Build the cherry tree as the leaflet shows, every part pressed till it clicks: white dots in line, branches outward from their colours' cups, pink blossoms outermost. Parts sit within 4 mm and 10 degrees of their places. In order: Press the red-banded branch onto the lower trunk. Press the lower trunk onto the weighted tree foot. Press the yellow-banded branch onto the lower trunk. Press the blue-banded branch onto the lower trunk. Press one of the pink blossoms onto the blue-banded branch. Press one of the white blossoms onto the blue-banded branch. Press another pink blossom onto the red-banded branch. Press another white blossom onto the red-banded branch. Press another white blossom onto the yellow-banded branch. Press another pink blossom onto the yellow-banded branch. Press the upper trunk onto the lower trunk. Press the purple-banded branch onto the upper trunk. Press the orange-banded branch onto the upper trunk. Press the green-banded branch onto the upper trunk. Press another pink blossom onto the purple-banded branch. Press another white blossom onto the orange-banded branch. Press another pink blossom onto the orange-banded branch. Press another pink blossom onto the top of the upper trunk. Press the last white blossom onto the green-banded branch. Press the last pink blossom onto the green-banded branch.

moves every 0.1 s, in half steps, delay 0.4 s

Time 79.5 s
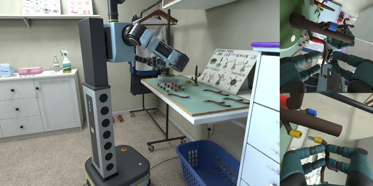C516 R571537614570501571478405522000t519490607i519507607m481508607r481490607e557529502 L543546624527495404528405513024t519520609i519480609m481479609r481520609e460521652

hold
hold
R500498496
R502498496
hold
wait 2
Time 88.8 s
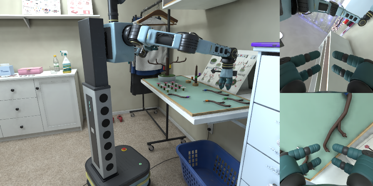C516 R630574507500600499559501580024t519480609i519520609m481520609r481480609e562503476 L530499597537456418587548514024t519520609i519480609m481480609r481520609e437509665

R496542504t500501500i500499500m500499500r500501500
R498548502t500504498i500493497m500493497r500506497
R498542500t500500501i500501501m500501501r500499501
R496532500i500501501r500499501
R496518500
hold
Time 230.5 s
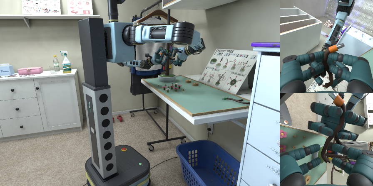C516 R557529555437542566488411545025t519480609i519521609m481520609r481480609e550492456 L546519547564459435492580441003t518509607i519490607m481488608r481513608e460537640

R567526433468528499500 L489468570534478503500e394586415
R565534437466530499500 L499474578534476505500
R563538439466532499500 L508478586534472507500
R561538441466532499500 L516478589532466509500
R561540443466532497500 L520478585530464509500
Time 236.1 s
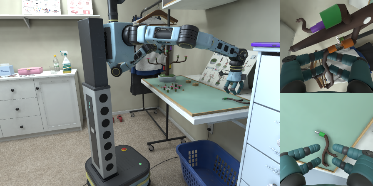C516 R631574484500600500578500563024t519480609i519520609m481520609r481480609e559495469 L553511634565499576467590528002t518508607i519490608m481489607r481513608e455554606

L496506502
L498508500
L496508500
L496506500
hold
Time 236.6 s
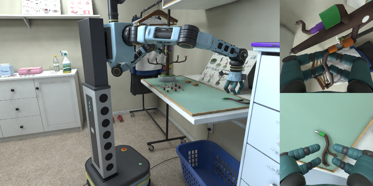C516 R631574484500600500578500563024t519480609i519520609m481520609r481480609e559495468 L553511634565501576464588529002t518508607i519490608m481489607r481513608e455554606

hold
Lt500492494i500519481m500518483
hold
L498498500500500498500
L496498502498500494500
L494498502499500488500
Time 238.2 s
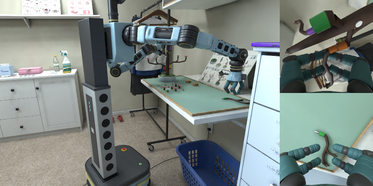C516 R631574484500600500578500563024t519480609i519520609m481520609r481480609e559495468 L552513634565498576468590529002t518509607i519490607m481489607r481513608e453555606

L496512502
L496518502
L498522502
L498524502
L500526500t500490491i500519482m500518484r500481483
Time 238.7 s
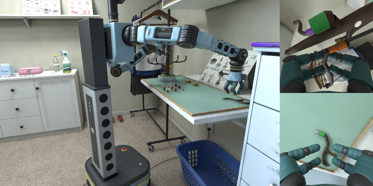C516 R630574483500600500578500563024t519480609i519520609m481520609r481480609e559495469 L552514634563501578466590527002t518508607i519490608m481489607r481513608e454554605

hold
L496510498t500491494i500517485m500517486r500487491
L492492494i500516486m500516487r500489494
L496478494
L498474498t500492495i500515487m500514488r500489494
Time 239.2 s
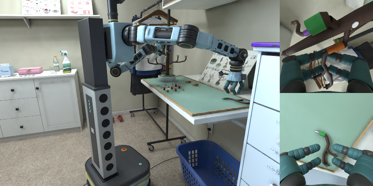C516 R631575484500600500578500563024t519480609i519520609m481520609r481480609e559495469 L553517635563502578465590526000t518504603i519494605m481494605r481503601e453555605

L498478502t500493497i500512490m500512491r500492496
L498484502t500494497i500511491m500511491r500493496
Lt500494497i500511491m500511491r500493496
Lt500493496i500512490m500512490r500492495
Lt500492495i500514488m500513488r500490494
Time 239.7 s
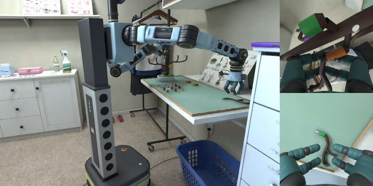C516 R631574483500600500578500563024t519480609i519520609m481520609r481480609e559495469 L552515634563501577465590527000t518504605i519495607m481495607r481504603e454555605

Lt500490493i500517484m500516484r500487490
Lt500489491i500519481m500518482r500486488
L498500500500498500500r500486488
Lt500490492i500517482m500516483r500487489
Lt500493494i500514486m500512487r500491492
Lt500496497i500509491m500508492r500495496
L496498500500504500500t500499498i500507493m500506493r500498497
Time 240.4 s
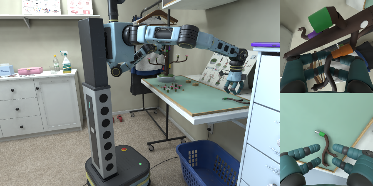C516 R630574484500600500578500563024t519480609i519520609m481520609r481480609e559495468 L552513635563501577465590527000t518504606i519495608m481495608r481504604e454554605

L494494498504512502500t500506500i500499496m500498497r500505500
L490492494506522502500t500515502i500487500m500487500r500514503
L488490489508532504500t500518503i500482502m500482502r500519505
L487488487510538506500m500485503r500515505
L487488483512542509500t500506501i500491502m500492502r500508503
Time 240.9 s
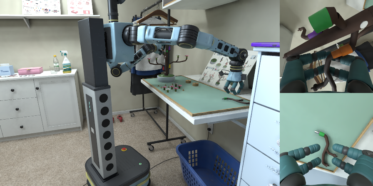C516 R631574484500600500578500563024t519480609i519520609m481520609r481480609e559495469 L552513634565501576466589528000t518506606i519494607m481494607r481505604e454555605

L489490481512544509500i500497501r500502501
L491494480510544510500t500499500i500501500
L493496478509544512500i500501500m500501500r500499500
L493498478509542514500t500499500
L495498478509542516500t500501500i500500499r500500499
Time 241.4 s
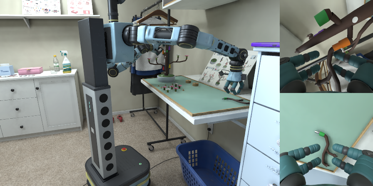C516 R630574484500600500578500563024t519480609i519520609m481520609r481480609e559495469 L551511631583500556471585543029t518523609i519477609m481478609r481522609e444556615

L495498476509542516500t500496497i500508495m500508495r500491495
L497498474509542520500t500491494i500515490m500515490r500484489
L497498472509540522500t500487492i500519487m500518486r500478485
L497498470509538524500t500501502i500496503m500496503r500501501
L497496470509536526500r500507505
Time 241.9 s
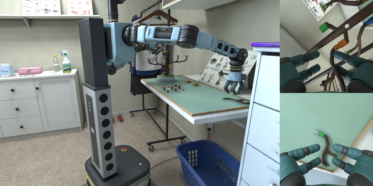C516 R631574484500600500578500563024t519480609i519520609m481520609r481480609e559495469 L550511625597508525479578558023t518521607i519481607m481482608r481522609e438551630

L497496468509536530500r500510506
L495498468511536532500r500507504
L495498466511534534500r500503501
L496498464512532537500r500499499
L496498460512530539500r500495497
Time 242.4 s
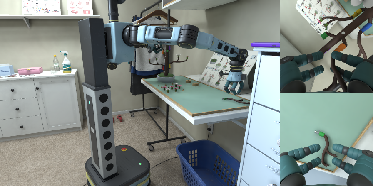C516 R631574484500600500578500563024t519480609i519520609m481520609r481480609e559495468 L551512618597525499482571568022t518520609i519482608m481482608r481523611e439541644

L498500456514528541500m500499500r500492496
L498504454514526541500r500490495
L500510454514524543500
L502516456514522543500
L500520456514518543500r500499500
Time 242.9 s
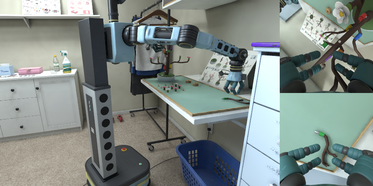C516 R630574484500600500578500563024t519480609i519520609m481520609r481480609e559495468 L551513609585549482481561577023t518520609i519480609m481480609r481524611e449531651

L498522454514516541500r500501501
L498528452516514541500
L498534454516514541500
L498542456518512541500
L496548460518512541500
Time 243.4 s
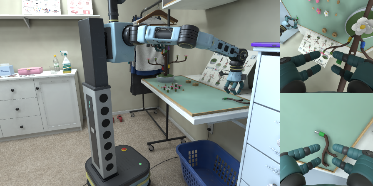C516 R631574484500600500578500563024t519480609i519520609m481520609r481480609e559495468 L551517600565573478477547585024t518520609i519480609m481480609r481519608e465521649

L494554462518510541500
L492558464518508541500e546476460
L489562468518508539500e544464466
L487564471518508539500e539454472
L487562477518506537500e537454470
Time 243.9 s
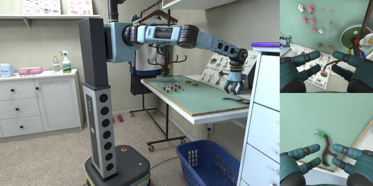C516 R631574484500600500578500563024t519480609i519520609m481520609r481480609e559495468 L551528590534593485473525593024t518520609i519480609m481480609r481520609e478515642

L487556481517504533500e533460467
L487544485515504527500e527472467
L488530489509502518500e519482475
L492516496506502510500
hold
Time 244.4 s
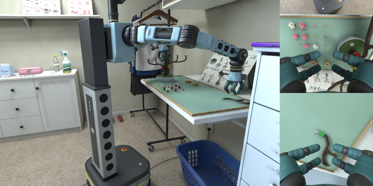C516 R631574484500600500578500563024t519480609i519520609m481520609r481480609e559495468 L548542584507600497473505596024t518520609i519480609m481480609r481520609e487506635

hold
hold
hold
R496512502 L494480494492496496500
R494528504500500502500 L490462490484490491500
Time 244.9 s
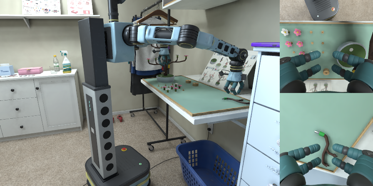C516 R631574484500600500578500563024t519480609i519520609m481520609r481480609e559495468 L547545583500600500475500597024t518520609i519480609m481480609r481520609e489504632

R494542504 L483440487475484487500
R494546502 L478430491469482487500
R496540502 L474426499465480484500
R496532502 L472430505463480484500
L469436515463480484500
R496506500 L467442523461482484500
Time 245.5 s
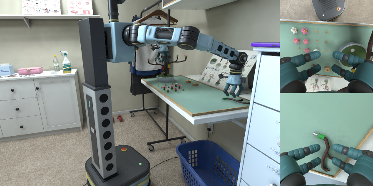C516 R630581484499600500578501563024t519480609i519520609m481520609r481480609e560497471 L545537581507599488468513594024t518520609i519480609m481480609r481520609e486505636

L467450531461482484500
L464458536461482482500
L464466540463480484500
L462472546463480484500
L462476548463482484500
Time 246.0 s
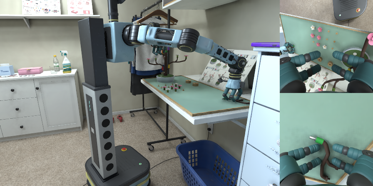C516 R630585484499600500578501563024t519480609i519520609m481520609r481480609e561499473 L540523584523590464459543580024t518520609i519480609m481480609r481520609e475510647

Ri500499501 L462482552461482482500
L462486556461482482500
Rr500500501 L461488558463482484500e381536521
L459490560463482484500
L461494560463482484500
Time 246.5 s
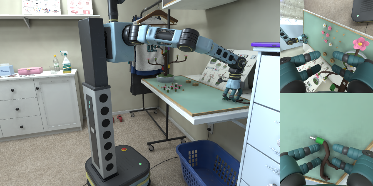C516 R630585484499600500578500563024t519480609i519520609m481520609r481480609e561499473 L531516594542571443456571555024t518520609i519480609m481480609r481520609e456520655

L461496562463480482500
Rr500499501 L463500564463480482500
L463502566463480482500
Rm500500501 L465502569463480482500
L465504569463480482500
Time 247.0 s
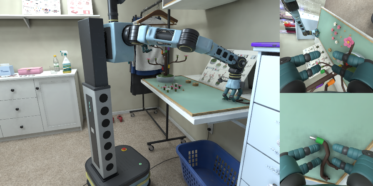C516 R630584484499600500578500563024t519480609i519520609m481520609r481480609e561499473 L524514606557549434459586530024t518520609i519480609m481480609r481520609e430526657

L467506569463480482500
L467508569463480482500
L467508571463478482500
L467508571463478482500
L465510569463478484500
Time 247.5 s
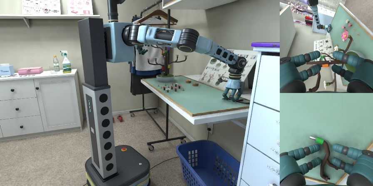C516 R630584484499600500578500563024t519480609i519520609m481520609r481480609e561499473 L516513622573520435471595496024t518520609i519480609m481480609r481520609e408531649

L467510565465480484500
L469510561469480485500
L476508549475484487500
L482506537478488489500
L489502522486492493500
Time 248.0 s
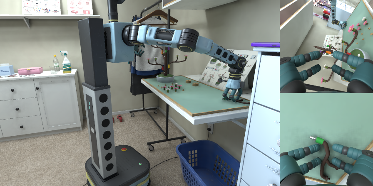C516 R630584484499600500578500563024t519480609i519520609m481520609r481480609e561499473 L510514636583496444484594469024t518520609i519480609m481480609r481520609e400541634

L494502510
hold
Rr500498501 L498500500
hold
hold
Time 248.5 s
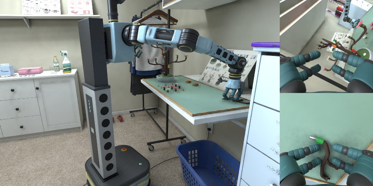C516 R630584484499600500578500563024t519480609i519520609m481520609r481480609e561499473 L507515644586483453493589455024t518520609i519480609m481480609r481520609e399545626

hold
hold
Rm500501501 L500500498
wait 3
Rt500504500i500494500m500495500r500504500
R496504500i500495500r500505500
Rt500505501i500495500
Rt500504500i500495500m500495500r500505500
Rt500505500i500495500m500495500r500505500
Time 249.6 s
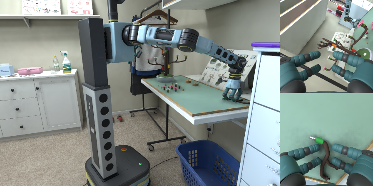C516 R630584484499600500578500563023t519481609i519519609m481520609r481480609e561499473 L507515644587483453493589455024t518520609i519480609m481480609r481520609e400545626

Rt500505500i500495500m500495500r500505500
Rt500505500i500495500m500501500r500500501
Rt500500499i500499500m500499500r500501500
Rt500505496i500491494m500491494r500509494 L498498498
Rt500510491i500484486m500483486r500517486
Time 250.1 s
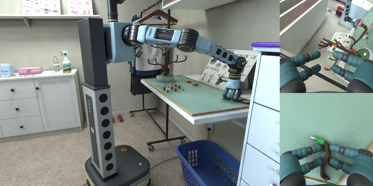C516 R630585484499600500578501563009t519488609i519513609m481513609r481486609e561500473 L507515644587483453493589455024t518520609i519480609m481480609r481520609e400545626

Rt500513488i500480481m500479481r500521481
Rt500512490m500482483
Rt500510492i500482484m500484487r500519484
Ri500484486m500485488r500518485
Rt500508494i500486489m500487491r500515488
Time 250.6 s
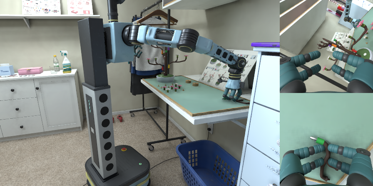C516 R630585484499600500578501563003t519490607i519510607m481510606r481488607e561500473 L507515644587483453493589455024t518520609i519480609m481480609r481520609e400545626

Rt500506496i500488491m500490493r500513490
Rt500505498i500491494m500492496r500511493
Rt500503499i500493496m500495498r500508495
R498498498i500494496m500496499r500507496
R498476500
R496448504502500498500t500503498i500493495m500495497r500508495
R491422530505500488500
R481410557509498478500r500507495
R474408581511496468500
R470412595514494465500
R470418601514494463500
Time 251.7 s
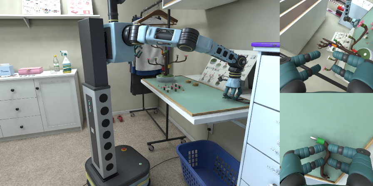C516 R630580485500600500578500563005t519490608i519511608m481511608r481488608e559496469 L507515644587483453493589455024t518520609i519480609m481480609r481520609e400545626

R467422603514494463500
R465422603516494463500
R463424603516494463500
R461424602516494463500
R461426602516492461500
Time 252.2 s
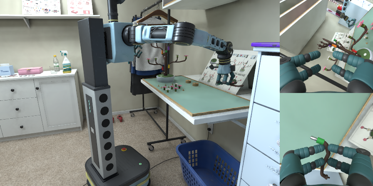C516 R625560505527596509572474565005t519490608i519511608m481511608r481488608e550492456 L507515644587483453493589455024t518520609i519480609m481480609r481520609e400545626

R461426602518492461500
R459428602518492461500 L498500500
R457428602518492461500
R456428600518492461500
R454428598518492459500
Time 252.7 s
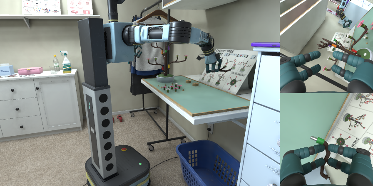C516 R619545525550584519559451564005t519490608i519511608m481511608r481488608e546491453 L507515644587483453493589455024t518520609i519480609m481480609r481520609e400545626

R452428598518492459500
R450428596518492459500e536492542 Le498500500
R448430594518492459500e542490550
R448430590520492459500e542488556
R444430588520490459500
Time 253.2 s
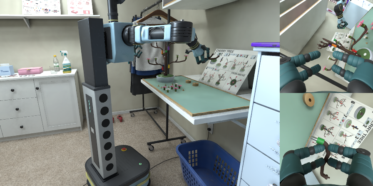C516 R610529547571563532538428559005t519490608i519511608m481511608r481488608e551491457 L507515644587483453493589455024t518520609i519480609m481480609r481520609e400545626

R442430584520490457500
R440432579520490457500
R441438573520492461500
R443442566518492465500
R452454552515494471500
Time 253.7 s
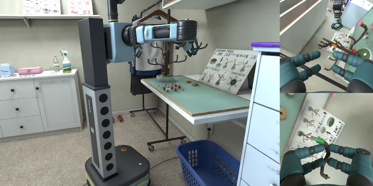C516 R598511570584531544507412548005t519490608i519511608m481511608r481488608e560489469 L507515644587483453493589455024t518520609i519480609m481480609r481520609e399545626

R462464536511494476500
R477478519507496484500
hold
R496498500
hold
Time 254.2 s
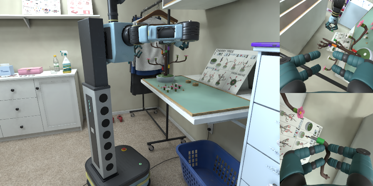C516 R587499583586503551482409536005t519490608i519511608m481510608r481488608e566490484 L507515644587483453493589455024t518520609i519480609m481480609r481520609e399545626

hold
hold
hold
Ri500492494
R500500496
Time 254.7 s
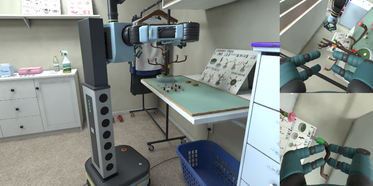C516 R586498584585500552478409535005t519490608i519511608m481511608r481488608e566490485 L507515644587483453493589455024t518520609i519480609m481480609r481520609e399545626

Rt500504497i500491493m500493496r500508494
hold
Rt500505496i500490492m500492494r500509493
hold
Rt500506496i500489491m500491493r500511492
B500503498
Ri500488490m500490492r500512491 B499511492
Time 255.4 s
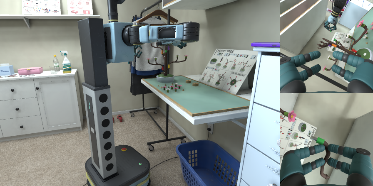C516 R586498584585500552478409535004t519490607i519510608m481510608r481488608e566490485 L507515644587483453493589455024t518520609i519480609m481480609r481520609e399545626

R496498500 B498523482
Rt500506496m500489491r500513490 B497535473
Rt500507495i500487489m500488490r500513489 B496546465
B496554460
Rm500487489r500514488 B496560455
Rt500508494i500486488 B496563453
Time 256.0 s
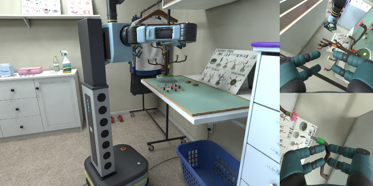C516 R583498583588500548480409536004t519490607i519510607m481510608r481489608e558490486 L507515647584483449491589456024t518520609i519480609m481480609r481520609e398545635

Rm500486489r500515487 B496563452
B496560454
Rt500509493i500486487m500486488r500516486 B496555458
Ri500485487m500485487r500516485 B496548464
B497539471
